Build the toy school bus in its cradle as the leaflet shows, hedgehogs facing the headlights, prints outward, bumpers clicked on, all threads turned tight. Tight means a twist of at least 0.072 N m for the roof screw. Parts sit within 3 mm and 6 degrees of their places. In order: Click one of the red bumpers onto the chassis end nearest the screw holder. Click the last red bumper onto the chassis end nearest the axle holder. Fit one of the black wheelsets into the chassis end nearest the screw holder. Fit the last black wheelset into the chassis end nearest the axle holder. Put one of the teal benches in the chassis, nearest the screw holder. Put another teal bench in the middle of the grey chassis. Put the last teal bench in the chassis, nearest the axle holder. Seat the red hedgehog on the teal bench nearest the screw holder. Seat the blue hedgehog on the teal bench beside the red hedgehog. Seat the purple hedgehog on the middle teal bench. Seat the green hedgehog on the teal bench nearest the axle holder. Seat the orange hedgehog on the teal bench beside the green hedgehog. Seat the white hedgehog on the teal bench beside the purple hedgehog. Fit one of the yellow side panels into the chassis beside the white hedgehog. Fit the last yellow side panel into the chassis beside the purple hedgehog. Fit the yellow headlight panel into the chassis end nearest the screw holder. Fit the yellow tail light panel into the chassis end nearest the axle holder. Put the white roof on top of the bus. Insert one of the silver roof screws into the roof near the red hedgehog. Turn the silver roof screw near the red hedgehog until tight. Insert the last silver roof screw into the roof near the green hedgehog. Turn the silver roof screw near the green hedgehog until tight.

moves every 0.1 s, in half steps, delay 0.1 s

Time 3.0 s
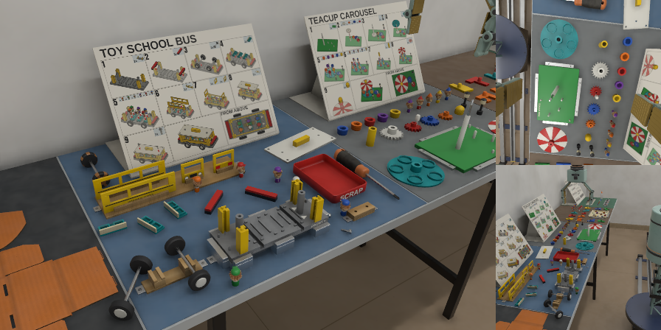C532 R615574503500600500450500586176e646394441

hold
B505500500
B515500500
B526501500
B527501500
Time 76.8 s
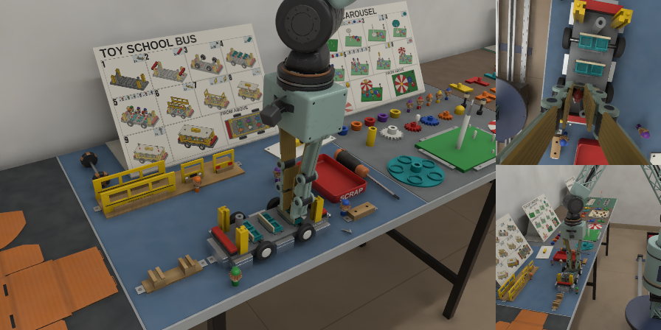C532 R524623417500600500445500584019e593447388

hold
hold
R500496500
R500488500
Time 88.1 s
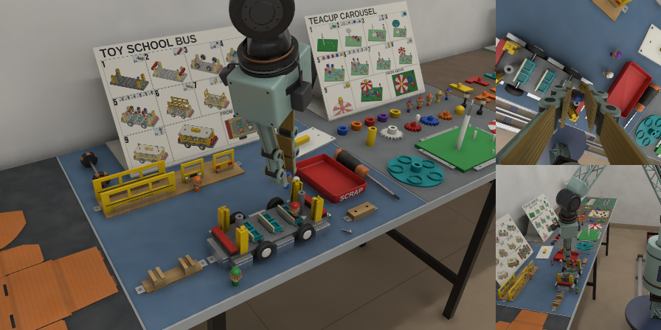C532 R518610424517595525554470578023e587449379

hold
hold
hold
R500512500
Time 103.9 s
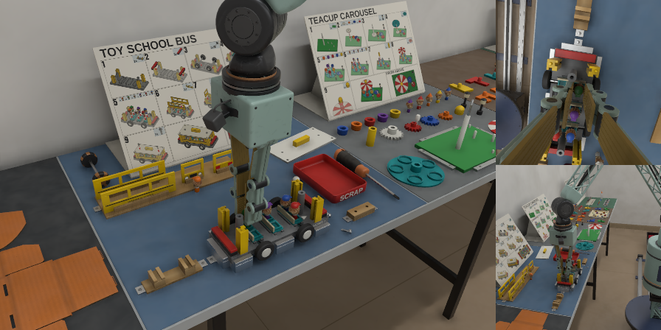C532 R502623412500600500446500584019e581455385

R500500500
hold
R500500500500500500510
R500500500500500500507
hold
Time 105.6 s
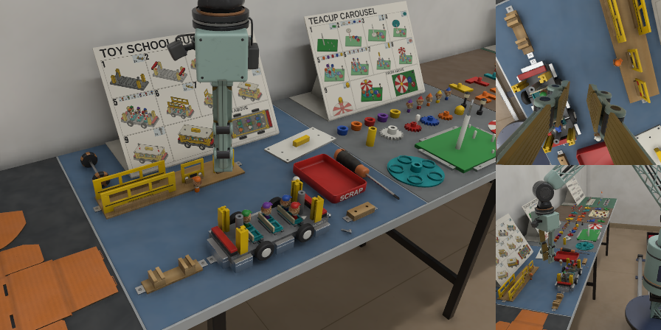C532 R488605432500600499501501600033e582457393

R444532583504566502500
R460548562504548502500
R472564540505532503500
R484568526504520505500
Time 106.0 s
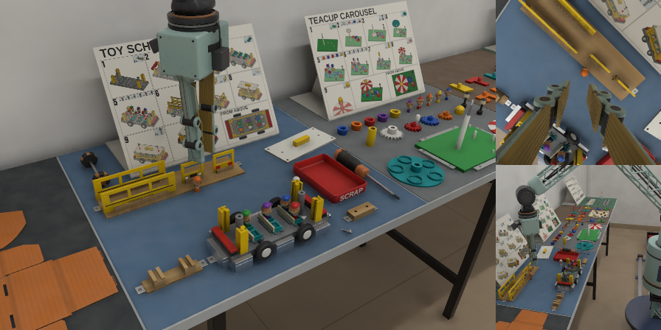C532 R478612448502600498543501590033e571470404

R494556511
R497542505
R500524500
hold
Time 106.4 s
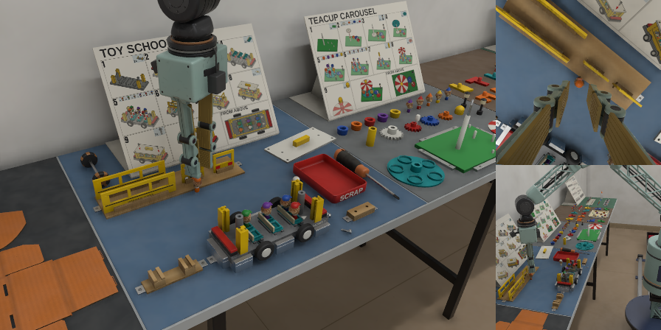C532 R476623450500600499549500587033e567476407

hold
hold
R498510499500502500500
R498520499500504500500
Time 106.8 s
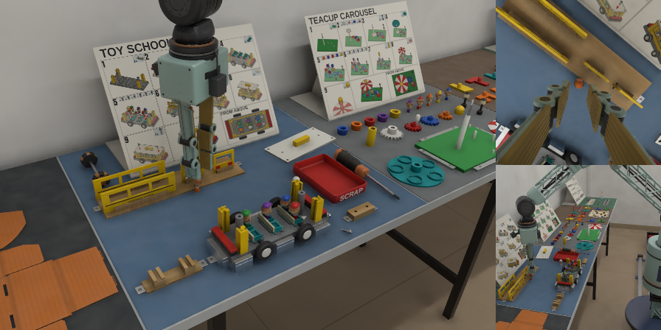C532 R476623450500600500549500587033e567476407

R500530500
R502534501500502500500
R500530500
R500524500
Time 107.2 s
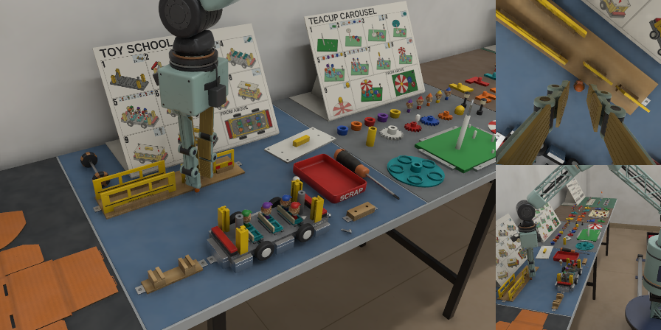C532 R476629450500600500551500586033e565479407

R500510500
hold
R500500500
R500500500500500500482
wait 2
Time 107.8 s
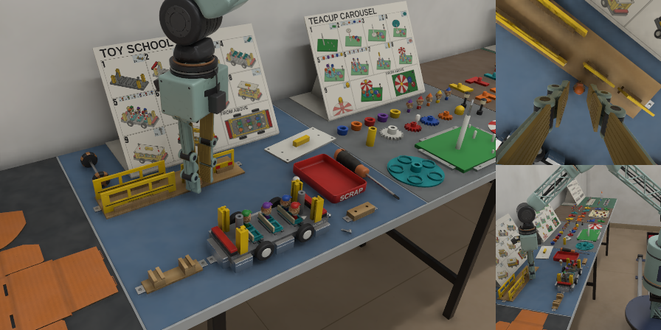C532 R476632450500600500551500586033e564480408

hold
hold
hold
hold
R500500500500500500495
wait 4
R501488498
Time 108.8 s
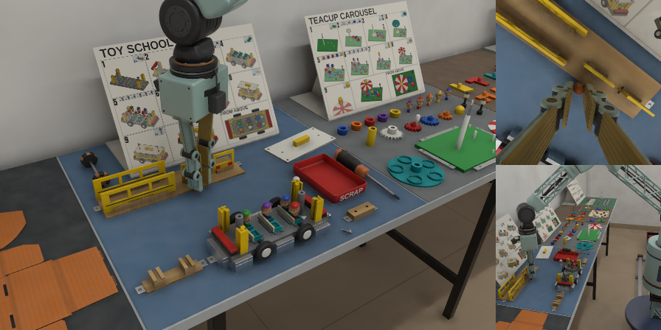C532 R476632450500600500551500586019e564480408

R506478494
R518470475500498500500
R529476459
R532492458501498498500
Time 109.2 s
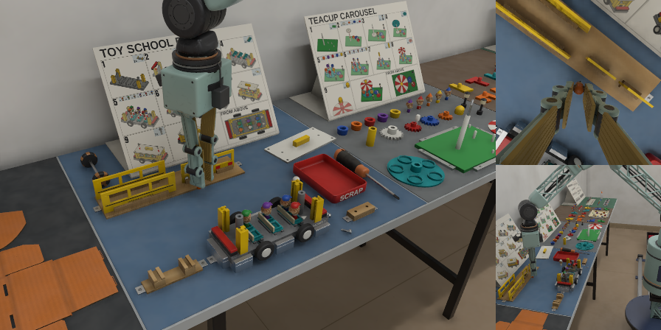C532 R479627447499600500550500587019e566477406

R526512468
R513524484
R503518495
R500516500
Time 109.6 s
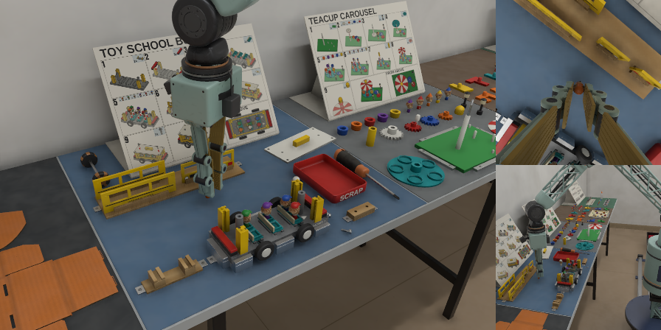C532 R483629441500600501549499587019e569472402

R500514500
R500508500
R500504500
hold
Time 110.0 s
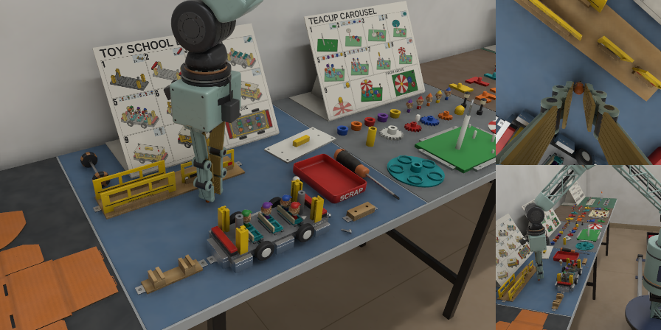C532 R483632441500600500549500587019e567474403

hold
R500502500499500502514
hold
R500500500500500500500
hold
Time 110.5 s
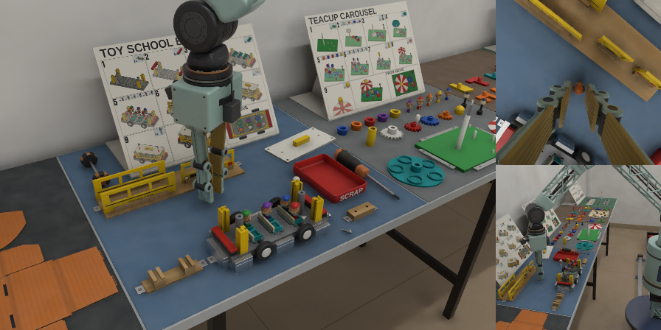C532 R483632441500600500549500587033e568474403

hold
hold
R500494500
R500480500
R500464500499488497500
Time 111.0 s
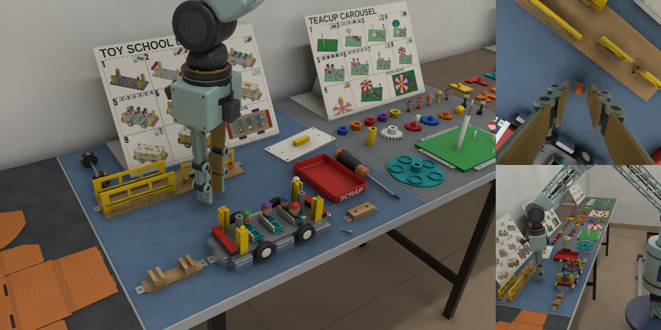C532 R483631441500600500549500587033e568474403

R497454501498470495500
R494460503497448494500
R493476505496430491500
R493492505495420488500
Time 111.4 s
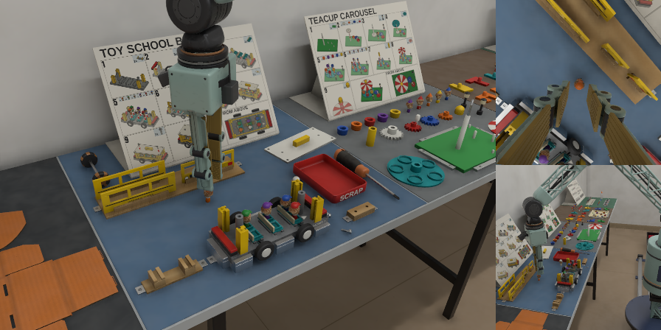C532 R483623441502600499530500595033e569472402

R491498504493416487500
R493500505490414488500
R493502505488416489500
R493502505485418490500
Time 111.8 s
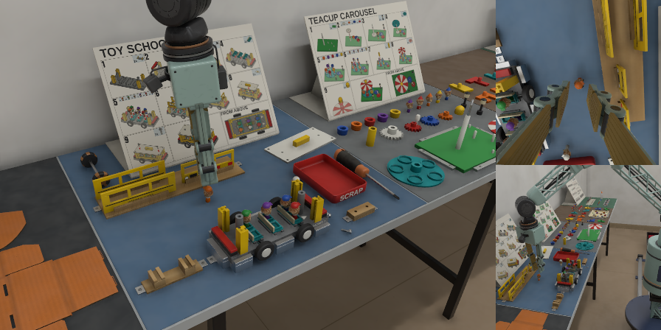C532 R481621442511599498470505595033e564477403

R493502505485418490500
R492504507483418489500
R493504505482420491500
R493506505481424492500
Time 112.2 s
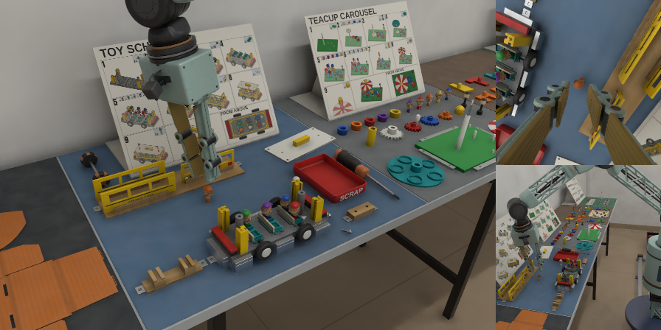C532 R479621443520598497422518560033e559485405

R496508503483440493500
R496512503489462494500
R499510502495482497500
hold
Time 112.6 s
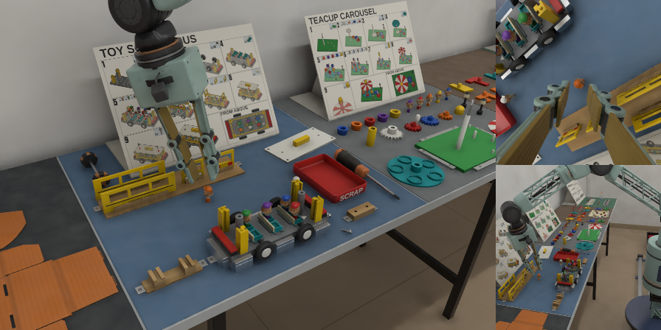C532 R478623444527596496405527518033e554492406

hold
hold
R502510501
R506522501
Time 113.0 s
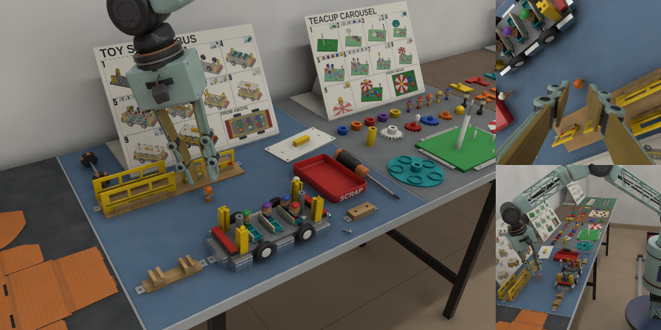C532 R478624444527596496405527515033e554493406

R510534498
R511536497
R508530498
R507522499
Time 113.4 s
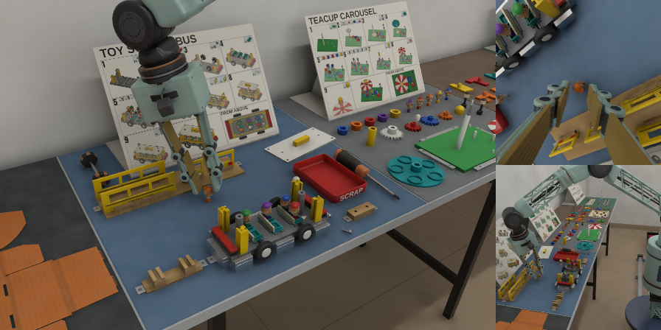C532 R480630444527596495405528515033e553494407

R504512500
hold
hold
R500498500500498500484
hold
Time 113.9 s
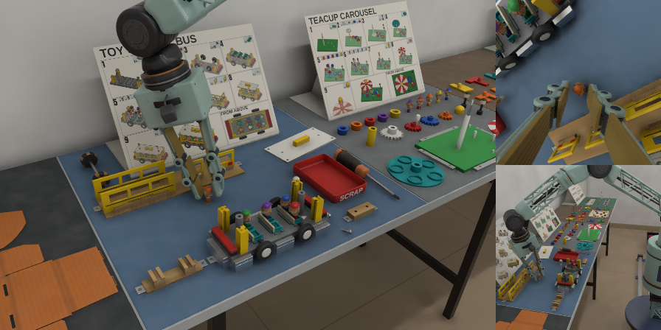C532 R481633444527596495405527516033e553494407

hold
hold
hold
hold
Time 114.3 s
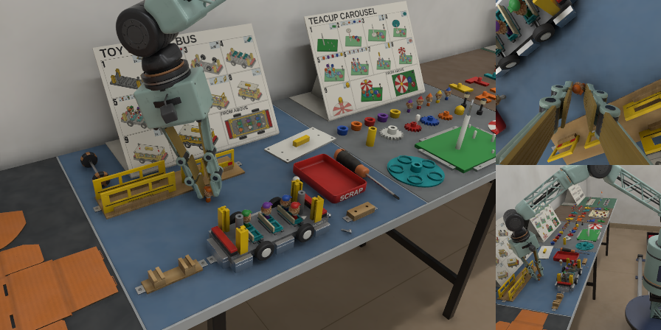C532 R481633444527596496405528515022e553494407

R499500502500500500495
hold
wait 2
R500488500
R501472498500502500500
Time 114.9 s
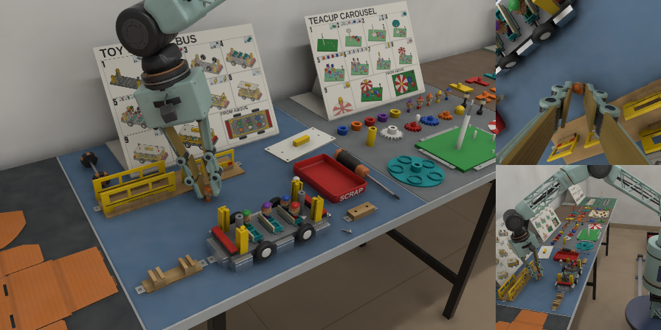C532 R481633444527596496405528515021e553495407

R503444495502506501500
R507424488503516504500
R520416472505542507500
R531428455509568509500
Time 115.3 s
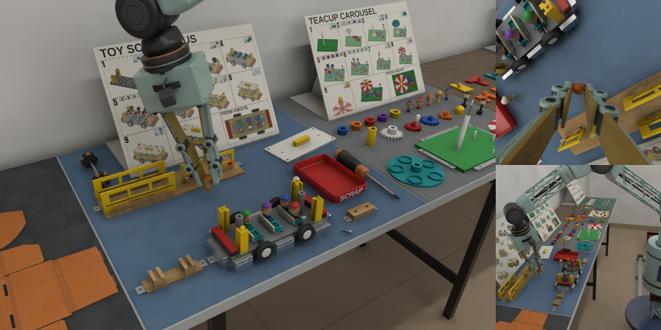C532 R481622443525597496406526520021e557488405

R539450444508584511500
R541472440506588510500
R543490441500590509500
R540496442497592510500
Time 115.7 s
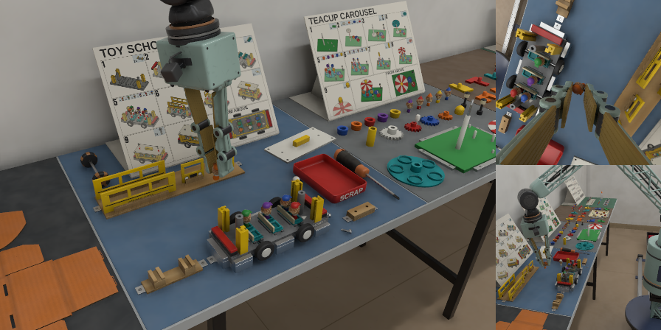C532 R489611432513599492430515570021e571468399

R540500442494592508500
R541498440490590506500
R543500441486590504500
R543498441485590503500
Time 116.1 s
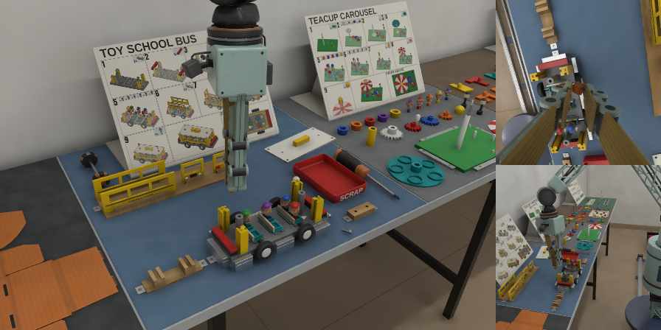C532 R497611419499599486488514598021e584455394

R538500446483582502500
R533500452482572500500
R522500467485552499500
R514500478489532499500
